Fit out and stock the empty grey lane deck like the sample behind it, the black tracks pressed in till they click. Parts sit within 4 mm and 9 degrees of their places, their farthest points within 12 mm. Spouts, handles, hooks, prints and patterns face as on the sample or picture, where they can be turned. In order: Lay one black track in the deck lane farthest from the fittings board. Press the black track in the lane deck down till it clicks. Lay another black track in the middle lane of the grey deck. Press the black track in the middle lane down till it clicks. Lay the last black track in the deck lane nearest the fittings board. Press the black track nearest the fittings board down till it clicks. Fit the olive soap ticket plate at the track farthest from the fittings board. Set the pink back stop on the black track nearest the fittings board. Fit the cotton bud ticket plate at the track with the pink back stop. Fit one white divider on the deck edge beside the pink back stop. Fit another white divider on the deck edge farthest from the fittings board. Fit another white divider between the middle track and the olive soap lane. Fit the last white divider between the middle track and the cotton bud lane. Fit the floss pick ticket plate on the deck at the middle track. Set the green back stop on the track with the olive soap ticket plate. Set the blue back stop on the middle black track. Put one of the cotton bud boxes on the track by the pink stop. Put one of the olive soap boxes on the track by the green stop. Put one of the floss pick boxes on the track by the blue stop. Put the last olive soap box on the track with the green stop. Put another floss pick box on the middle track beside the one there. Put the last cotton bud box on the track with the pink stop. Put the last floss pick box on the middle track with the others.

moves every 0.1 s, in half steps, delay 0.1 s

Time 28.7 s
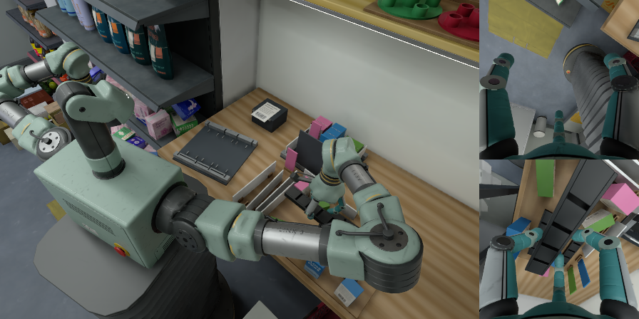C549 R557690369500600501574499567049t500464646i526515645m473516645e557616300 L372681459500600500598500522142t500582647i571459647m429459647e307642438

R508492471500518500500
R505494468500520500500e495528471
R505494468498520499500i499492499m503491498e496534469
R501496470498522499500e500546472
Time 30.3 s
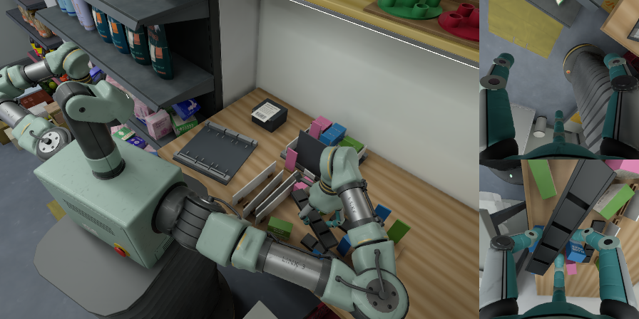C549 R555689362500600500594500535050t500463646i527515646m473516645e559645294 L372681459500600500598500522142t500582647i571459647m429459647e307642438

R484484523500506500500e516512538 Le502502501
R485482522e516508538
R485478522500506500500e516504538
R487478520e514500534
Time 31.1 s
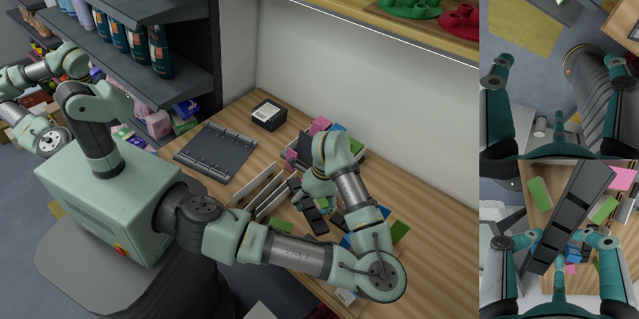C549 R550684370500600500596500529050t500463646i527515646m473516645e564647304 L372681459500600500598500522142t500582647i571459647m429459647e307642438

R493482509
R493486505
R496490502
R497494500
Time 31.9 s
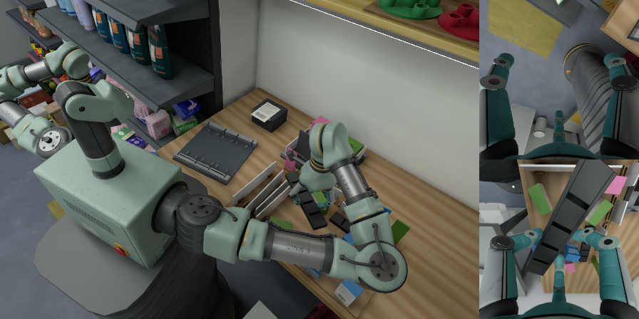C549 R549681372500600500596500527050t500463646i527515646m473516645e565646308 L372681459500600500598500522142t500582647i571459647m429459647e307642438

R457504545500510500500
R444508560500514500500
R428510578500520500500e516516615
R418512591502522501500e508510634
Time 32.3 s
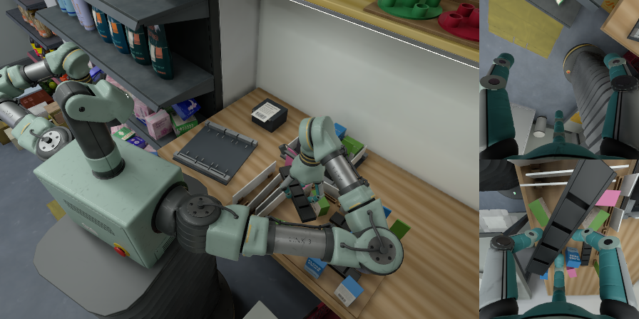C549 R542682380500600500598500521050t500463646i527515646m473516645e567648317 L372681459500600500598500522142t500582647i571459647m429459647e307642438

R410512597502524501500e501504644
R408514600502524501500e491506649
R406514602500524500500e483502650
R408516600501524498500
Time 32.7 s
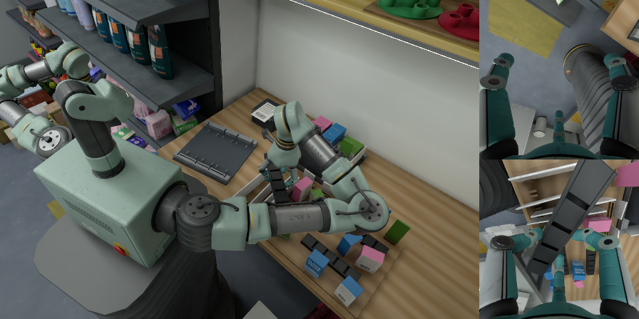C549 R528685396500600500600500508050t500463646i527515646m473516645e567649340 L372681459500600500598500522142t500582647i571459647m429459647e307642438

R408514600501526498500
R408514600503526500500e449504641
R408514600502526501500
R408514600502524501500
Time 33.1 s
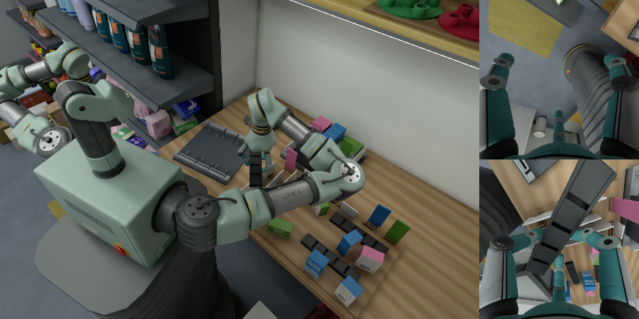C549 R512688414500600499600500493050t500463646i527515646m473516645e562650365 L371681459500600500598500522142t500582647i571459647m429459647e307642438

R408514600502524501500e430500620
R409514599502524501500
R410512600502524501500
R410514600500524500500
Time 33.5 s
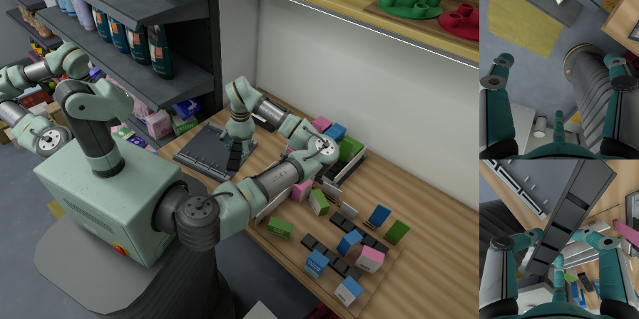C549 R497691431500600499598500479050t500463646i527515646m473516645e550650385 L371681459500600500598500522142t500582647i571459647m429459647e307642438

R409514602501524498500
R410514600503524500500
R409514599503524500500
R409514599503524500500
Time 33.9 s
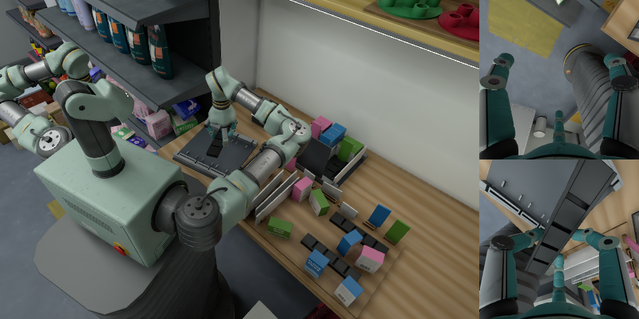C549 R482693448500600499594500466050t500463646i527515646m473516645e535650402 L371681459500600500598500522142t500582647i571459647m429459647e307642438

R410524597502524501500
R417536592502524501500
R432564576502520501500e401526547
R450588557503514500500e422542530
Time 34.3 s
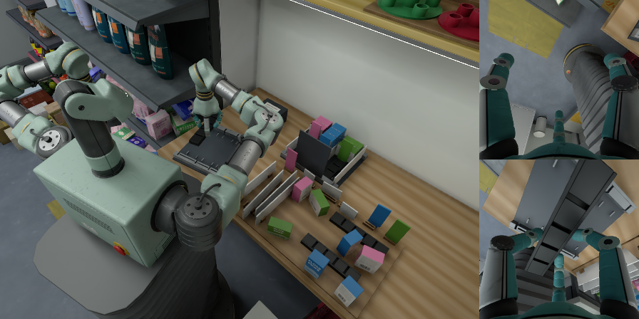C549 R467698465500600499588500453050t500463646i527515646m473516645e517651414 L371681459500600500598500522142t500582647i571459647m429459647e307642438

R469600532503508500500
R487594513
R496574502
R500552497
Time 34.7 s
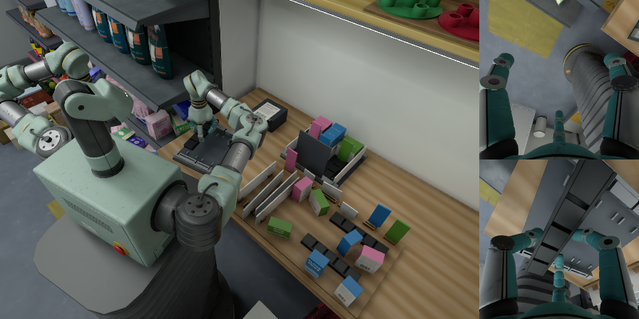C549 R462714471500600499586500449050t500463646i527515646m473516645e507659417 L371681459500600500598500522142t500582647i571459647m429459647e307642439

R500528497
hold
hold
R501498496
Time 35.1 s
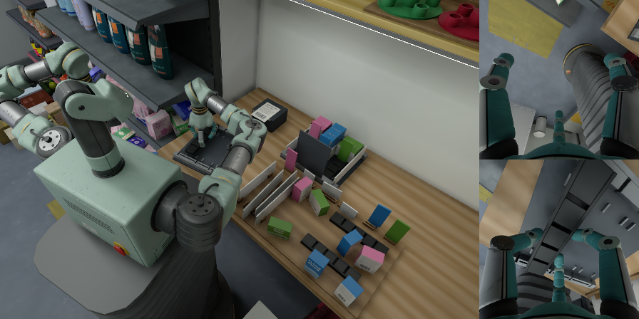C549 R462719471500600500586500449050t500463646i527515646m473516645e506663417 L371681459500600500598500522142t500582647i571459647m429459647e307642438

hold
hold
R501500493502502501500
R500504490504504501500
R500508490
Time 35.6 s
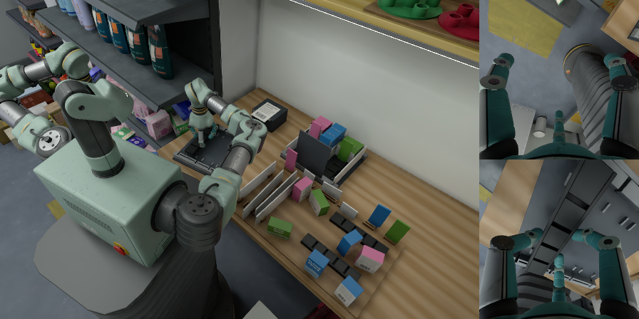C549 R462720471500600500586500449050t500463646i527515646m473516645e507664416 L371681459500600500598500522142t500582647i571459647m429459647e307642438

R501510493
R501512496
R501516496
R501520498e496506499
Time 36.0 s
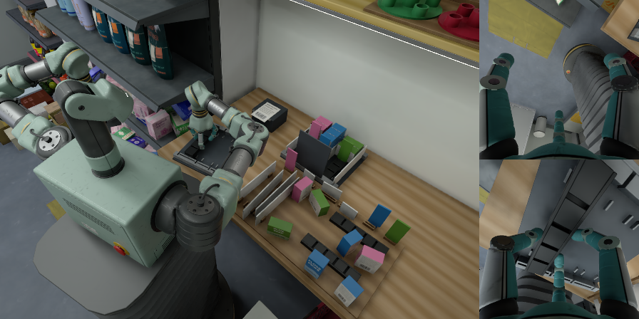C549 R462722470500600502585501447050t500463646i527515646m473516645e508666416 L371681459500600500598500522142t500582647i571459647m429459647e307642438

R500522497e498502499
Re497500500
R501506496
hold
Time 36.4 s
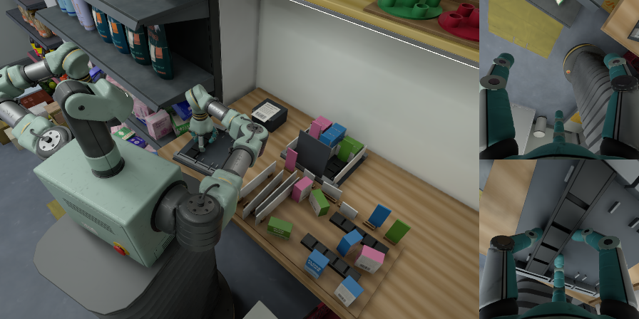C549 R461725470500600502585501447050t500463646i527515646m473516645e508666415 L371681459500600500598500522142t500582647i571459647m429459647e307642438

hold
hold
hold
R504498495
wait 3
Rt500510498i498495499m502495499
Rt500504500i499498500m501498500
Rt500499500i501500500m499500500
Rt500498500i502501500m498501500
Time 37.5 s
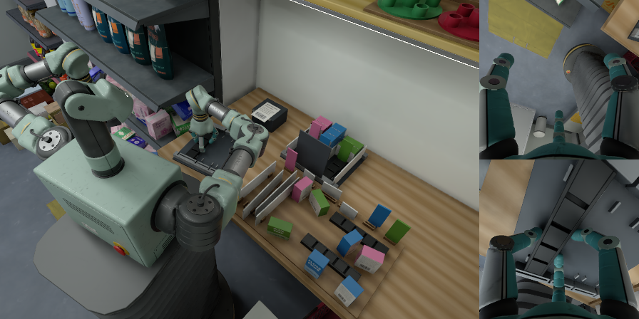C549 R462726470500600502585501447051t500461647i527514646m473515646e508667415 L371681459500600500598500522142t500582647i571459647m429459647e307642439

Rt500497499i504502500m497502500
Rt500497499i504502500m496502500
Rt500495500i508505501m492504501
Rt500497500i507505500m493504500
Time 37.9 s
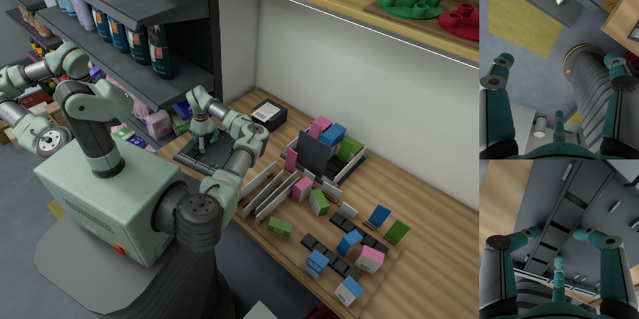C549 R462726470500600502585501447059t500458646i530516646m470517646e508667415 L371681459500600500598500522142t500582647i571459647m429459647e307642439

Rt500501500i505504500m495504500
Rt500502500m497502500
R500494497
R500482497i501501500
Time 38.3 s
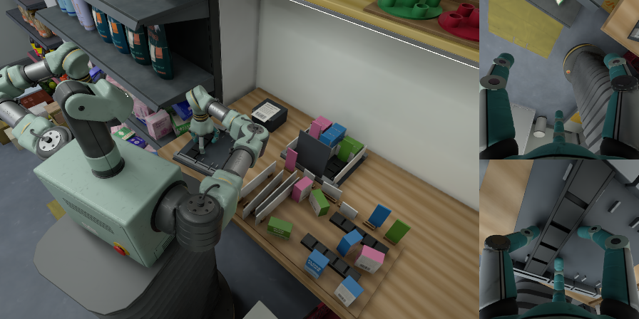C549 R462726470500600502585501447069t500457646i536520646m464521646e508667415 L371681459500600500598500522142t500582647i571459647m429459647e307642438

R498468499
R492462507
R483468515
R473480524497498500500
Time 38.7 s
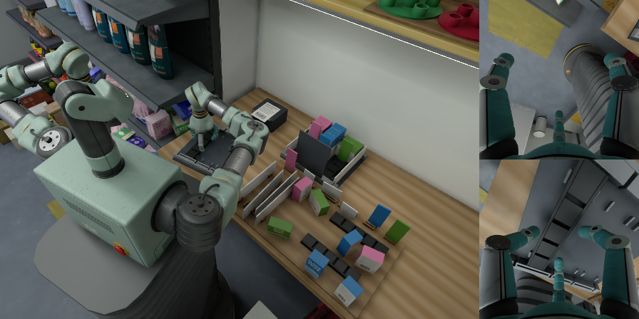C549 R461722471500600502585501447069t500457646i537521646m463521646e508664416 L371681459500600500598500522142t500582647i571459647m429459647e307642438

R468490531
R474504526
R483516515498498499500
R495524503
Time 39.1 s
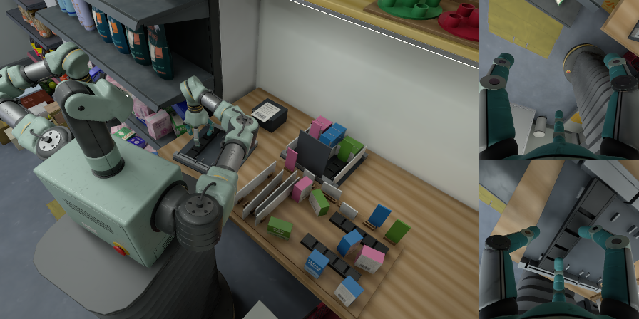C549 R456721476500600500585500448069t500457646i537521646m463521646e500661419 L371681459500600500598500522142t500582647i571459647m429459647e307642438

R498528499
R500528497m500500501
R501536496i500500501
R502536497
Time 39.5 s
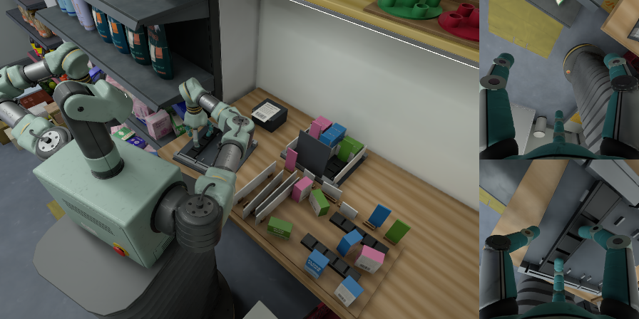C549 R456723476501600500586499448070t500457646i537521645m463521645e498662419 L371681459500600500598500522142t500582647i571459647m429459647e307642439

Ri499500502
Rm500501503
R502532497i499500503m500501503
R502520497
